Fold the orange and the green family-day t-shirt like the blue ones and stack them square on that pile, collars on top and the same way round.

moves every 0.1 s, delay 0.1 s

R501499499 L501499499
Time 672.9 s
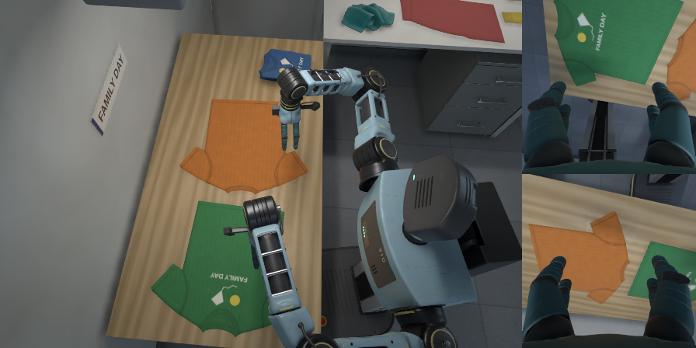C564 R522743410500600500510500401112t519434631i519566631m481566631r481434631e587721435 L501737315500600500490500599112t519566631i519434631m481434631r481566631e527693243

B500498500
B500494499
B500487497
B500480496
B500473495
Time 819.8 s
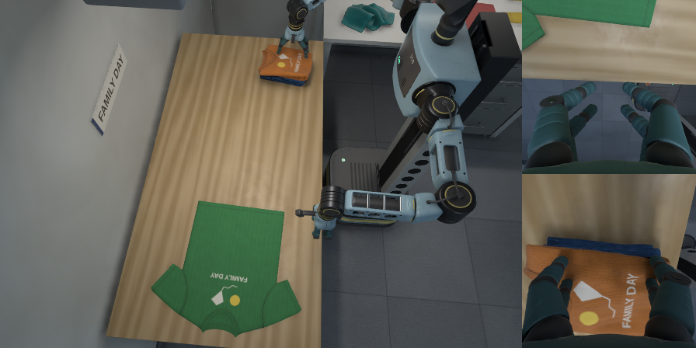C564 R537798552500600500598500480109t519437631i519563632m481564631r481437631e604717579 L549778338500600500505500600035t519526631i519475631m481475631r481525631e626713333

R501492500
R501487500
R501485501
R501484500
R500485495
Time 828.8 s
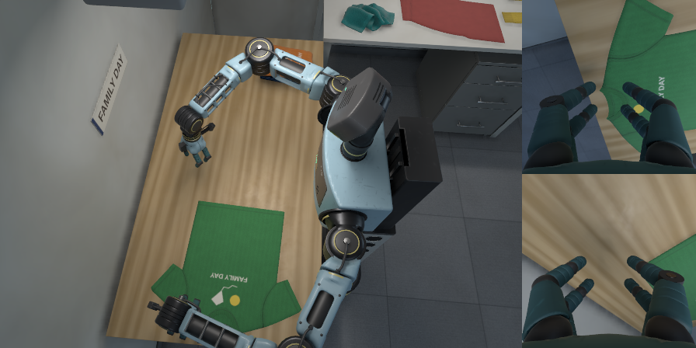C564 R441780403493600497566503425056t519461631i519533631m481532631r481468631e501711457 L444781270494600504533498594035t519526631i519475631m481475631r481525631e521717243

R493510470498523503500t500501500 L471507531501511504500
R494511469498523503500t500499500i500505500m500505500r500495500 L472508530501510503500
R495512470498523503500t500501500 L473509529501510503500
R497512470498523502500t500504500i500496500m500497500r500503500 L473509528501510503500
R498513472498523502500t500507499i500489499m500489499r500511499 L474510527501510504500
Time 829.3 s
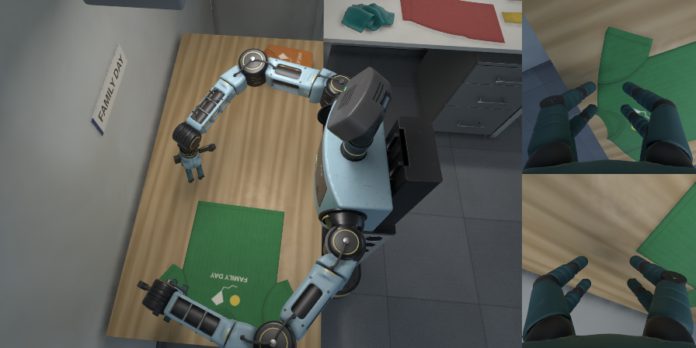C564 R438785391489599498538503408055t519464631i519536631m481535631r481465631e496713448 L432784282491599507546498589035t519526631i519475631m481475631r481525631e510718250

R499513472498522503500t500504500i500496500m500496500r500504500 L475510526501510504500
R500513473498522503500t500504500i500494500m500494500r500506500 L476511525500510504500
R502514474498521503500t500512498i500484497m500484497r500516497 L477511524500510503500
R503514475498519502500t500504499i500494499m500494499r500506499 L478511522500509503500
R503515477498516502500t500510498i500485496m500485496r500515496 L479512521501508503500
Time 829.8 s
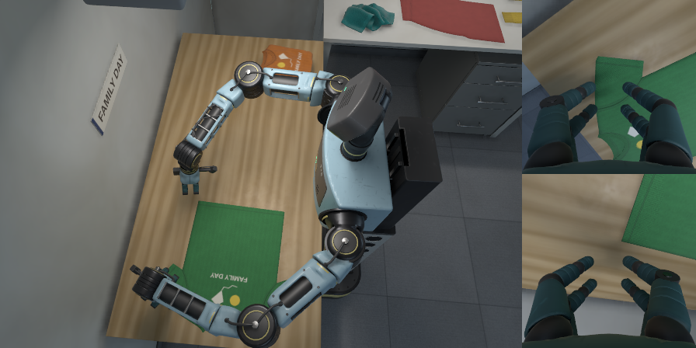C564 R437790380485599500509501400031t519475630i519523630m481522630r481478630e493717438 L422789291488599509558499581035t519526631i519475631m481475631r481525631e501721260

R503518478499512502500t500497502i500506502m500506502r500494502 L481515519501506502500
R503521480499510502500 L482519518
R503524481500508502500 L484524516
R504525483500507501500t500499500i500504501m500504501r500496501 L486528514
R503524485500506501500i500501500e501512479 L488528512
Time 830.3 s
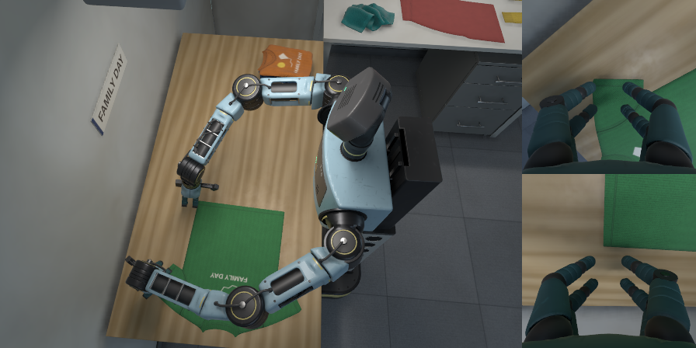C564 R438798371483599502493500400035t519474631i519525631m481525631r481475631e492721430 L414797298487599511563499577035t519526631i519475631m481475631r481525631e494725270

R503521487500506501500 L490526510
R502514491 L494517507
hold
R502502499
L501500501
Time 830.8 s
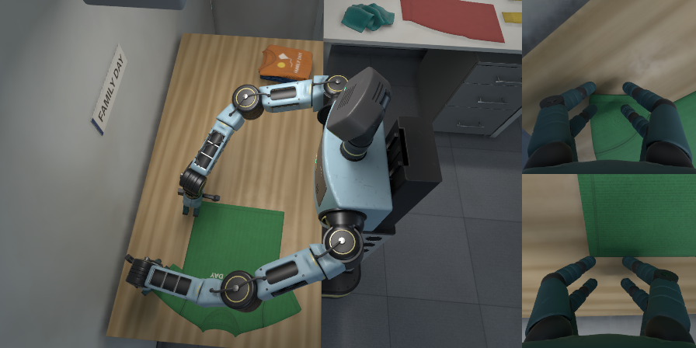C564 R438805367483599503486501401034t519475631i519525631m481525631r481475631e492725423 L410805301487599511564499577035t519526631i519475631m481475631r481525631e490730280

hold
hold
hold
R501501501 L502501500
R501504501 L502503500
R501507501 L501506500
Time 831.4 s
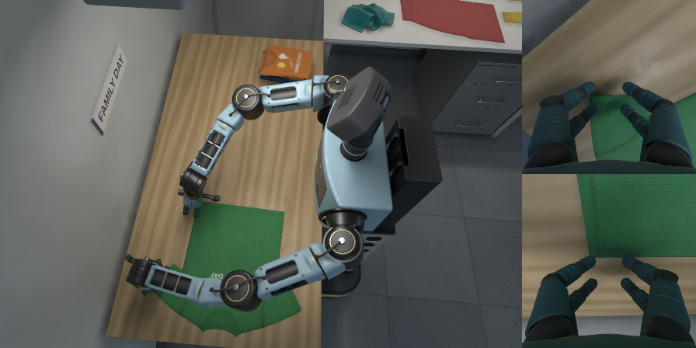C564 R438805367483598503486500401034t519475631i519525631m481525631r481475631e492725423 L410805301487598511563500577035t519526631i519475631m481475631r481525631e490730281

R501509501 L501508500
R501510501 L501510501
R502511501 L502510500
R502510501 L502509500
R502508501 L502507500
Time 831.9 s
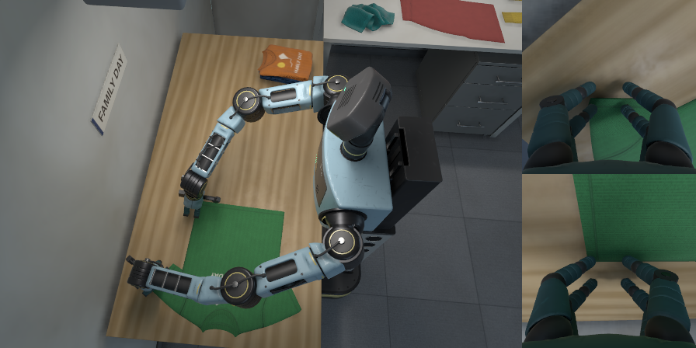C564 R438809367483598503487500401034t519475631i519525631m481525631r481475631e493728422 L410809301487598511563500577035t519526631i519475631m481475631r481525631e490732283

R501505501 L502505501
Ri500499500m500499500r500501500 Lt500499500i500501500m500501500r500499500
R501503500t500506498i500490497m500490497r500510497 Lt500495499i500507499m500507499r500493499
R501502499t500513496i500479493m500479493r500521493 L502502500t500496500i500504500m500504500r500497500
R501502498t500521492i500468486m500468486r500532486 Lt500492498i500512497m500512497r500488497
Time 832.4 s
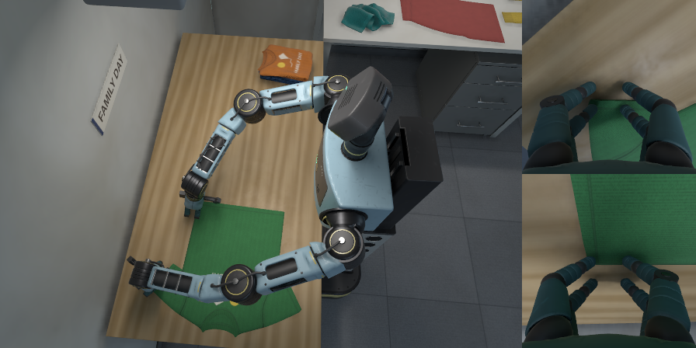C564 R438810367483598503486500401033t519476630i519524631m481524631r481476631e493729421 L410810301487598511563500577033t519525631i519476631m481476631r481524631e490733285

R501501498t500523490i500467482m500467482r500533482 L503501499t500497500i500502500m500502500r500497500
R501500498t500516494i500478489m500479489r500521489 L504501499t500494498i500510497m500509497r500490497
R502499498t500510498i500487495m500487495r500513495 Lt500499501i500499501m500499501r500499501
R502499498t500508498i500490496m500490496r500510496 L504500500t500495499i500508498m500508498r500493498
R502499498t500509497i500488495m500488495r500512495 L504500500t500499501i500499502m500499502r500500502
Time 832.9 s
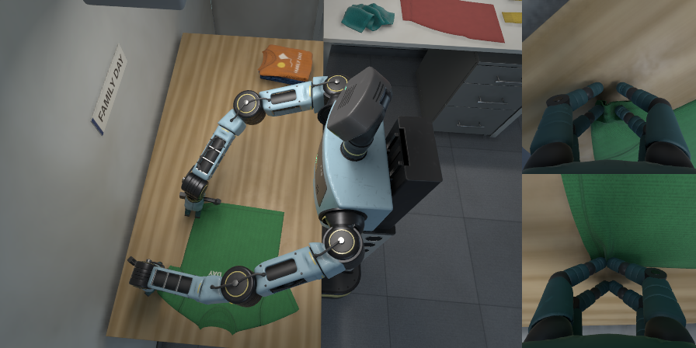C564 R439811366483598503486500401000t518490627i519505625m481505625r481495625e493729421 L410811301487598511563500577015t519517630i519485629m481485629r481516629e490733283

Rt500508498i500489496m500489496r500511496 L504500500t500497499i500505499m500505499r500496499
R501500499t500510497i500487494m500487494r500513494 L504500500t500490496i500515494m500514495r500486495
R502500499t500514494i500482490m500481490r500519490 L504500500t500499500i500501500m500500501r500500501
R502500498t500517492i500478487m500478486r500522486 L504500500t500494499i500509497m500509497r500491498
R502500498t500517491i500477485m500477485r500523485 Lt500502503i500494504m500494503r500507503
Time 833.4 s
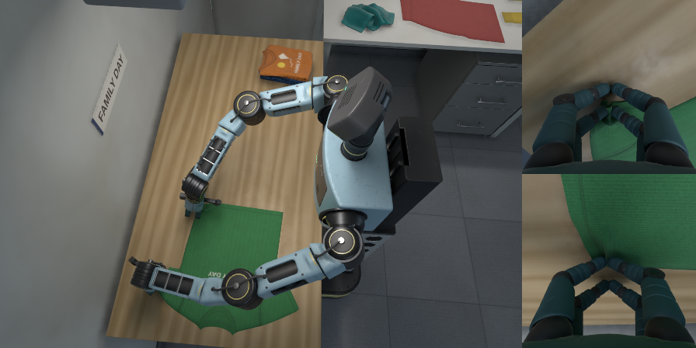C564 R439811365483598503487500401000t518490628i519506627m481505627r481495627e493729420 L411811301487598511563500577000t519510628i519494627m481491628r481510628e491733282

R502500498t500519490i500475484m500475484r500525484 L504500500t500498500i500504500m500505499r500495499
Ri500474483m500474483r500526483 Lt500500502i500496503m500499502r500500502
R501500498t500520489i500473482m500474482r500526482 L504500500t500498501i500501502m500501502
R501500498 Lt500498501i500501502m500501501r500499502
Lt500496500i500503501m500503501r500498501
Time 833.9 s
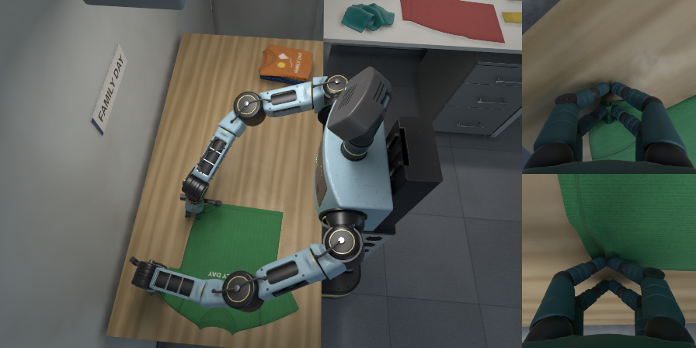C564 R439811365483598503486500401000t518490628i519506627m481505627r481495627e493729419 L412811301487598511563500577001t519510631i519493630m481490630r481510630e491733280

L503501500t500495500i500504500m500504500r500497501
Lt500495500i500505500m500505500r500496500
R501500500 Lt500495500i500506500m500506500r500495500
Lt500494499m500501499r500499500
Lt500491496i500514493m500513494r500488495
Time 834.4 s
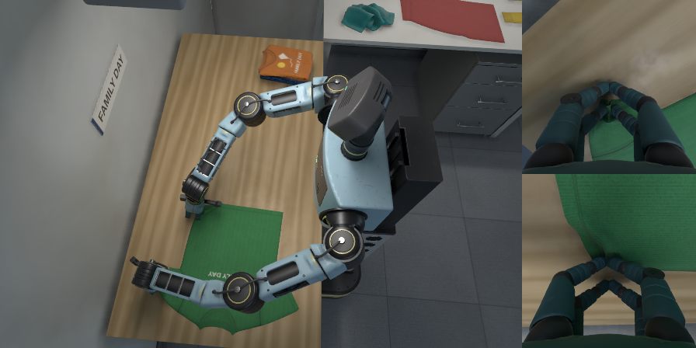C564 R439811364483598503486500401000t518490628i519506627m481505627r481495627e493729419 L412810301487598511563500577000t519506633i519494633m481491632r481509632e491732279

Lt500482490i500527483m500527485r500474486
Lt500474483i500538471m500537474r500464475
Lt500473482i500539469m500539471r500462472
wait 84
R502497500500500501500 L502496500501500501500
R502494500500500502500 L503491500501499502500
R503491500 L504485500502499503500
R503489501500500503500 L505481501502498503500
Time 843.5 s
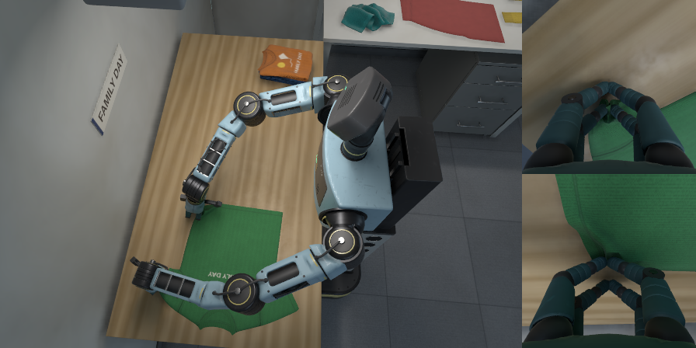C564 R439810364482598503486500401000t518490628i519506627m481505627r481495627e493729419 L413810300486598511563500577000t519504631i519495633m481492632r481508631e492732278

R504488501 L506478501502499503500
R504487502500500503500 L506478501502499503500
R504487502500500503500 L507477500503499503500
R504486501500500503500e498489505 L508477500503498504500
R504486501500500503500 L509476500503498504500
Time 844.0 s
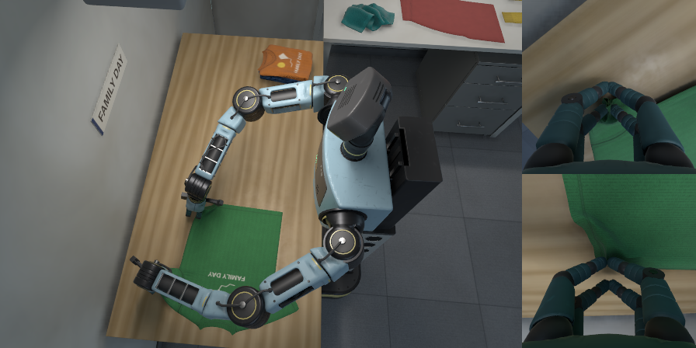C564 R440806364478598503487500401000t518490628i519506627m481505627r481495627e492726422 L414802300482597514562500579000t519504631i519495633m481492632r481508631e495728270

R505485501501500503500 L511476500503497504500
R505485502501500503500 L512475499503497504500
R505484502501500503500 L513474499503497504500
R505484502500500504500 L515473499503497504500
R505484502 L515474500503498504500
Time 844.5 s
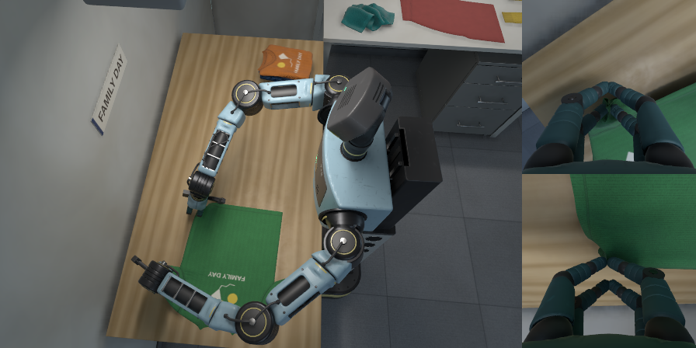C564 R441800364474597504486500401000t518490628i519506627m481505627r481495627e492721425 L418793300475595517559501581000t519504631i519495633m481492632r481508631e501724261

R504488502500500503500 L512480500
L507488501502499501500
hold
hold
L501499501500500500500
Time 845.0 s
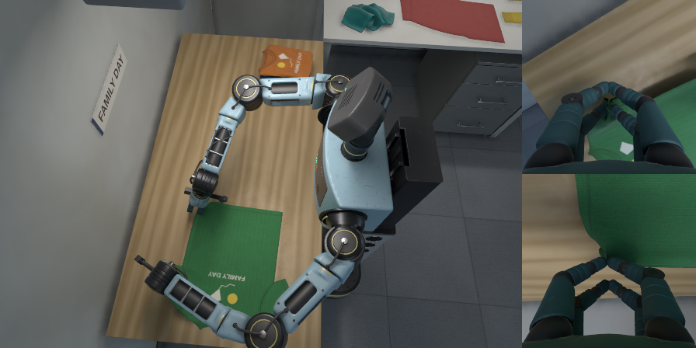C564 R442796364471596504486500401000t518490628i519506627m481505627r481495627e492719427 L421786300472594519557500582000t519504631i519495633m481492632r481508631e505722255

hold
hold
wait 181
R499506501500500498500 L497509501499501499500
R497513500500500497500 L492518501498502497500
R496518500499500496500 L489526502497503496500
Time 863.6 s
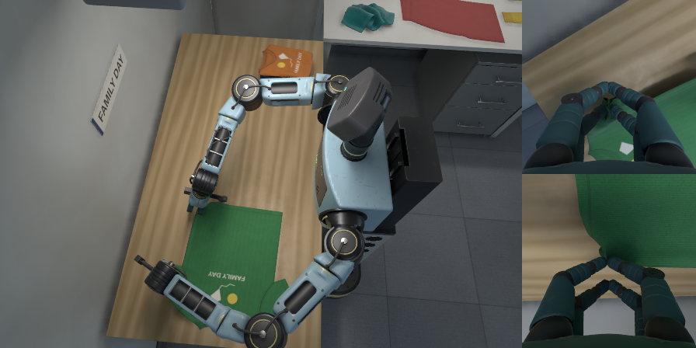C564 R442796364471596504487500401000t518490628i519506627m481505627r481495627e492719427 L421786300472594519557500582000t519504631i519495633m481492632r481508631e505722256

R496519500499500495500 L488527502496503495500
R496518500499500495500 L489525502496503495500
R497516500499500495500 L491523502496503496500
R498514500499500496500 L493520501496502496500
R498513500 L494519501497502497500
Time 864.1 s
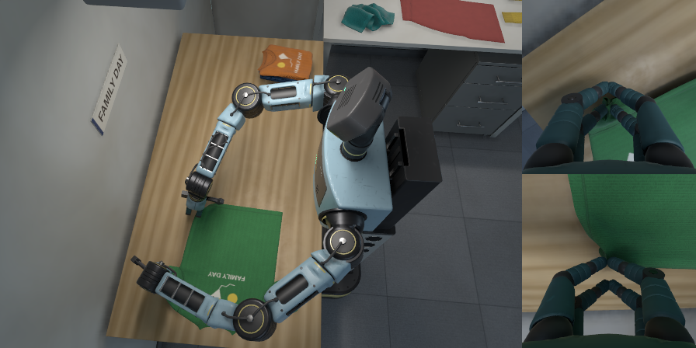C564 R440804364478597503486500401000t518490628i519506627m481505627r481495627e492724423 L416797300479596516561499580000t519504631i519495633m481492632r481508631e498726264

R498512501500500498500 L495517501497501498500
R498511501500500498500 L496516502498501498500
R499510501500500498500 L497514502497501498500
R499508501 L498512501
R500506501499500499500i500474483 L499508501498501499500
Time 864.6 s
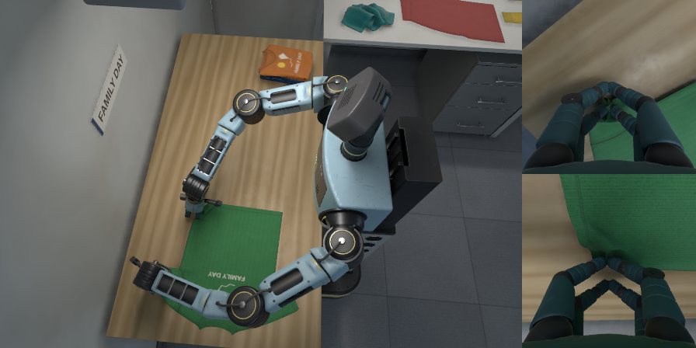C564 R439809364482598503487500401000t518490628i519506627m481505627r481495627e493728420 L414804300484598513562500578000t519504631i519495633m481492632r481508631e494729272

R501503502t500519490m500475483r500525483
Rt500514494i500481490m500482489r500518489
R501499502500500500500t500502500i500498500m500499499r500501499
R501499502t500493502i500510503m500511503r500489503
R500499503t500492503i500513504m500512504r500488504
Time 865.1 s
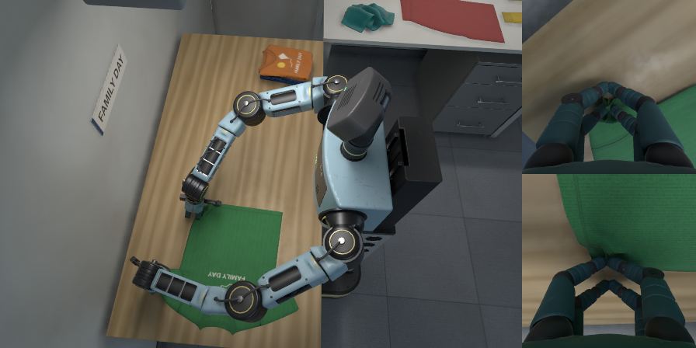C564 R439810364483598502487500401000t518490629i519506628m481505628r481494628e493729420 L413806300485598512563500578000t519504631i519495633m481492632r481508631e493730274

Rt500491502i500514504m500510503r500490503 L501499501
Ri500507502
hold
Rt500494500i500504500m500505500r500496500
Rm500504500r500496500
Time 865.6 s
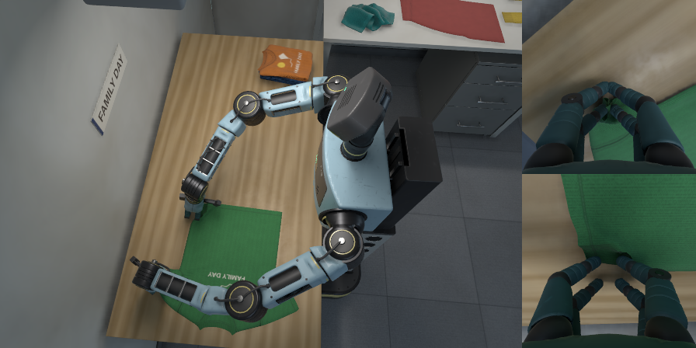C564 R439810365483599502487500401019t518482631i519518631m481517631r481483631e493729420 L413806300485598512563500578000t519504631i519495633m481492632r481508631e493731274

Rt500494501i500505500
hold
Rt500494501i500507500m500504500r500496500
R501500502i500507500
Rt500495500i500505500
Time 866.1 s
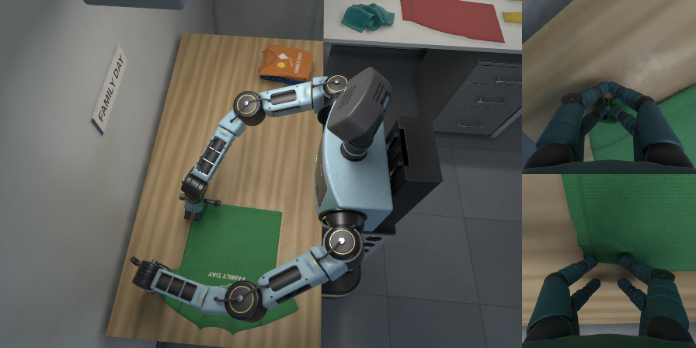C564 R439810365483599502487500401028t518477631i519522631m481521631r481479631e493729420 L413806300485598512563500578000t519504631i519495633m481492632r481508631e493731274

Ri500501500
R501500502t500494500i500503500m500504500r500496500
Ri500502500m500503500
R501500502t500492500i500504500m500506500r500494500
R501500503i500505501
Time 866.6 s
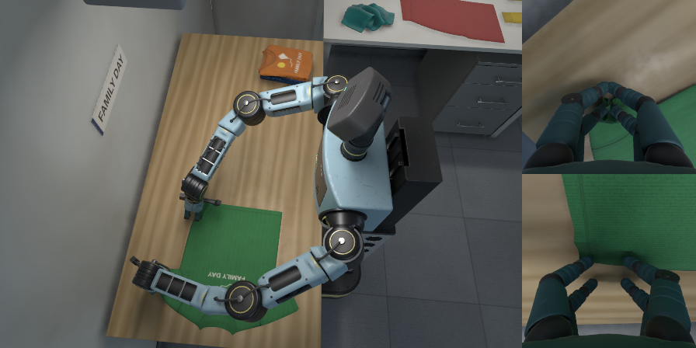C564 R439810365483599502487500401039t518471631i519526631m481526631r481474631e493729420 L413806300485598512563500578000t519504631i519495633m481492632r481508631e493731274

hold
hold
Rt501498500
Rt500502500i500495499m500495499r500505499
Rt500508499i500487497m500488498r500512498
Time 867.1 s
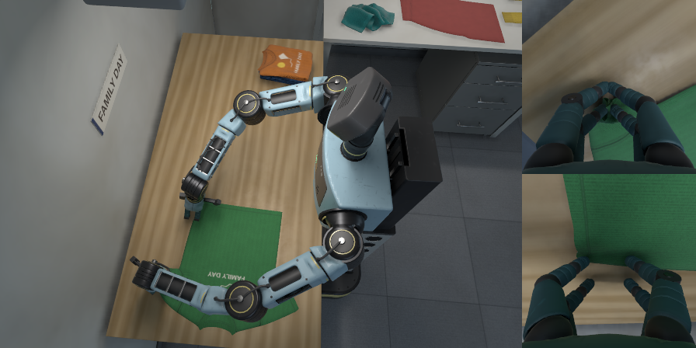C564 R439810365483599502487500401047t519466631i519529631m481530631r481470631e493729421 L413806300485598512563500578000t519504631i519495633m481492632r481508631e493731274

Rt500513498i500480495m500481495r500519495
Rt500512498m500484496r500516496
Ri500491498m500491498r500509498
Rt500503500i500497500m500498501r500502501
Rt500501501i500501502m500502502r500498502
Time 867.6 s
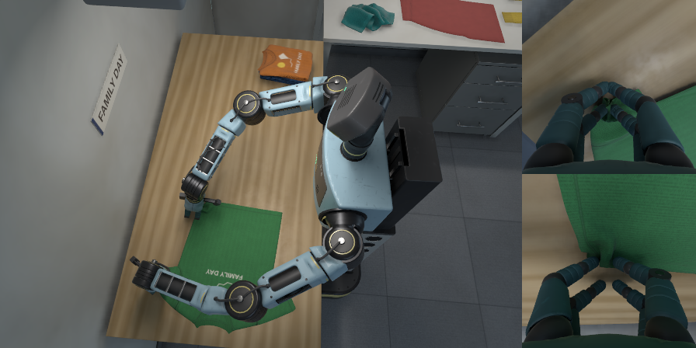C564 R439810365483598502487500401016t519480629i519513628m481512627r481488627e493729421 L413806300485598512563500578000t519504631i519495633m481492632r481508631e493731274

Rt500500501m500503502r500497502
Rt500499501i500501501m500503502r500497502
Ri500501501
Rm500502501r500498501
hold
hold
Rt500499501
Ri500500501m500501501r500499501
hold
hold
Ri500499500
Rt500501500m500499500
Rr500501500
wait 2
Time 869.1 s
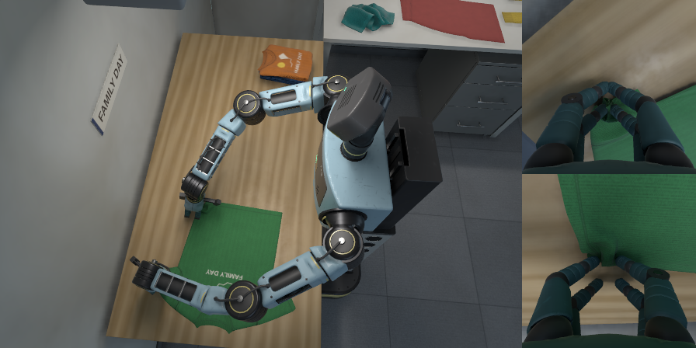C564 R439810365483599502487500401020t519480631i519516631m481516631r481484631e493729421 L413806300485598512563500578000t519504631i519495633m481492632r481508631e493731274

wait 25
R503501500
R504502499 Lm500539471
R504503499
R504504499
hold
hold
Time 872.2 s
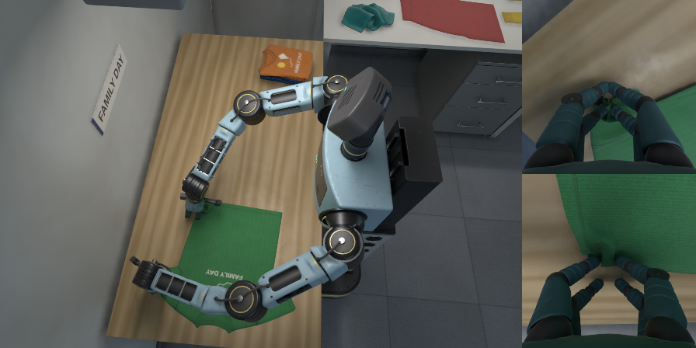C564 R439810365483598502487500401019t519480631i519515631m481516631r481484631e493729420 L413806300485598512563500578000t519504631i519495633m481492632r481508631e493731274

Rt500498500i500503500m500503500r500497500
Rt500494500i500509500m500508500r500492500
R502503500t500492500i500512500m500511500r500489500
Rt500492501i500513501
Rt500492502i500512501m500506500r500494500
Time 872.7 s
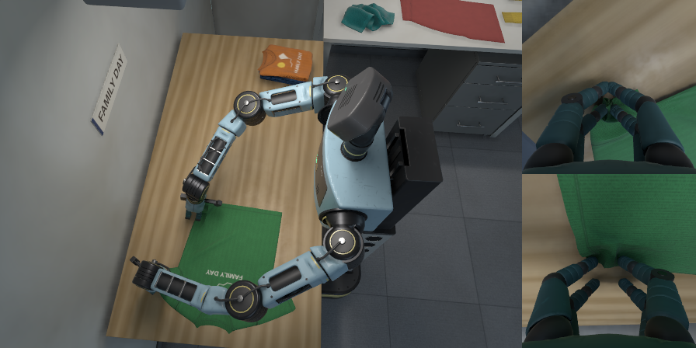C564 R440811365483599502487500401028t518477630i519521630m481524631r481476631e493729420 L413806300485598512563500578000t519504631i519495633m481491632r481508631e493731274

Rt500493502i500510501
Rt501493502i500508501
Rt501497501i500503501m500499500r500501500
Rt500505499i500491499m500491498r500509498
R501503501t500511497i500481495m500482495r500518495e500499497
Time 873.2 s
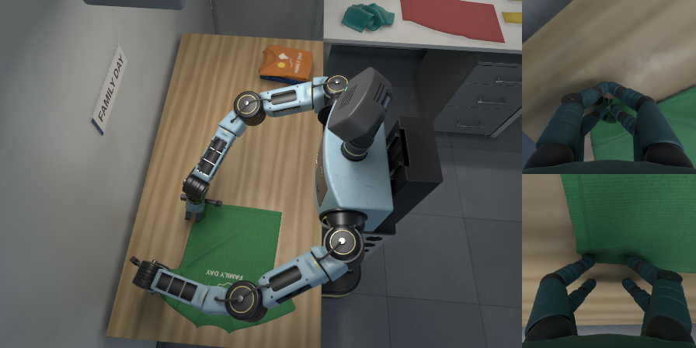C564 R440810364483599503487500401039t519474631i519529631m481527631r481473631e493729420 L413806300485598512563500578000t519504631i519495633m481491632r481508631e493731274

Rt500516495i500475492m500477492r500523492
Rt500515495i500477492m500479492r500521492
Rt500508499i500488497m500490497r500510497
R501500500t500502502i500498501m500500502r500500502
R502500500t500499503i500502503m500503503r500497503
